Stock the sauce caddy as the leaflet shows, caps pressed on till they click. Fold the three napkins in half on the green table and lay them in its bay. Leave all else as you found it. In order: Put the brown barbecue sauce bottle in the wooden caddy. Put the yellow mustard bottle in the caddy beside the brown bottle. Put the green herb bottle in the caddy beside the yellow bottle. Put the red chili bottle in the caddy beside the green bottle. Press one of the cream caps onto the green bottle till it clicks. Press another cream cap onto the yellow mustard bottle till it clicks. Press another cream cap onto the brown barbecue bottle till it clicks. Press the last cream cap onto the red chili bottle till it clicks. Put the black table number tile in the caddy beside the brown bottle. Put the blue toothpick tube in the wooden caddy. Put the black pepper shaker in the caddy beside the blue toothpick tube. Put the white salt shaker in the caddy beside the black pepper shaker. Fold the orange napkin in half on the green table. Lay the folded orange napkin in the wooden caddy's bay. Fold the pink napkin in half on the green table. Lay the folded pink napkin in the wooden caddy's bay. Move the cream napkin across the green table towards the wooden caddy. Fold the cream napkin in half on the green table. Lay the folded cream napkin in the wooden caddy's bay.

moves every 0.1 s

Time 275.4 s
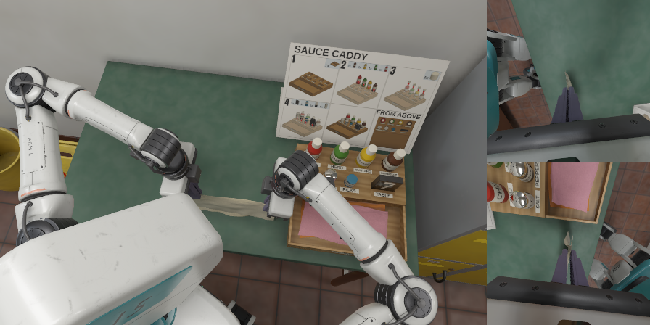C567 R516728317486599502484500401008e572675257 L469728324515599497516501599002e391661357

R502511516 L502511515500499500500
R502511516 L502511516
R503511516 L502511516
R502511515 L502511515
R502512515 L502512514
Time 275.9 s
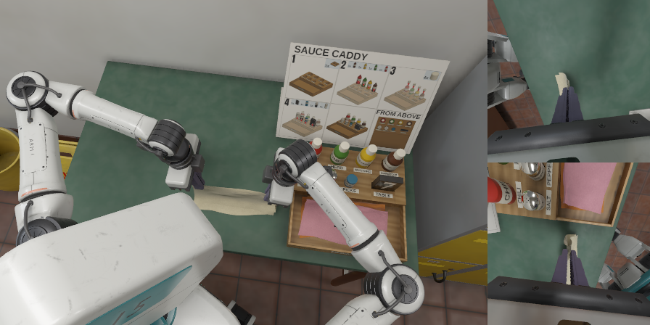C567 R517735325486599502484500401008e569677262 L470734332515599497516501599002e389665357

R502512514 L502512515e497502500
R502512514 L502512515
R502513514 L501512514
R502514514 L501513514
R502513514 L502513514
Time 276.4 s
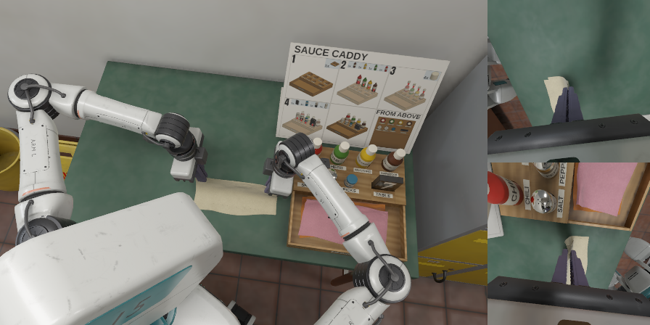C567 R518742333486599502484500401008e565680266 L471741341515599497516501599002e388667357

R502513514 L502513514
R502513514 L502513514
R502513514 L502513514
R502513514 L502513514
R502512514 L501512514
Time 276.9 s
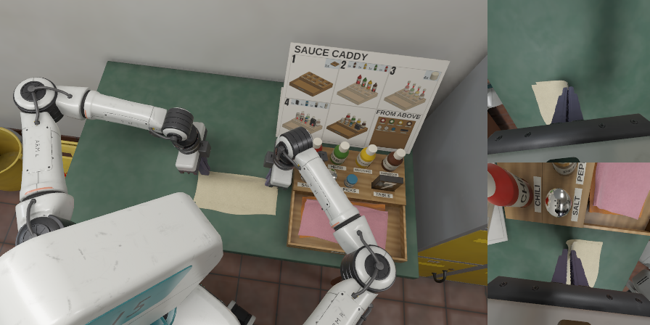C567 R519749341486599502484500401007e560684271 L472749348515599497516501599002e388671357

R502511513 L501511512
R502509509 L501509510
R501507506 L501506507
R501503504 L500503503
L500501501
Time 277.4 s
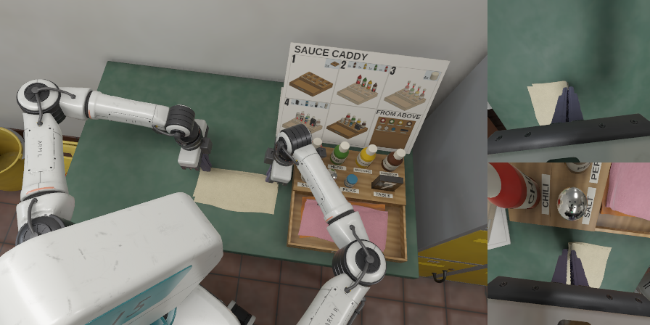C567 R520753345486599502484500401007e557685273 L473752352515599497516501599002e389673357

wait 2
R500500501500500500512 L500500501500500500518
R500500503500500500528 L500500503500500500534
R500500505 L501500504
R501500505 L501500505
R501500505 L501499505
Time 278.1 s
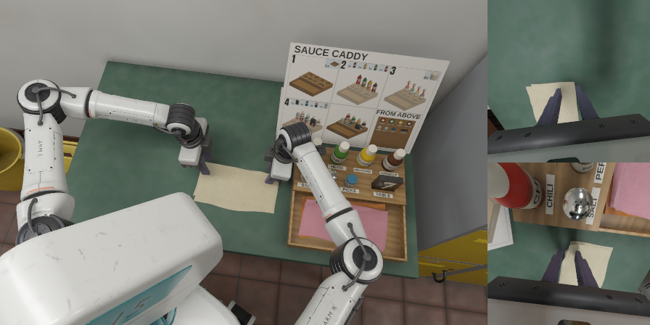C567 R520753347486599502484500401036e555685275 L473753354515599497516501599036e389673358

R501500504 L501499505
R500500503
hold
hold
hold
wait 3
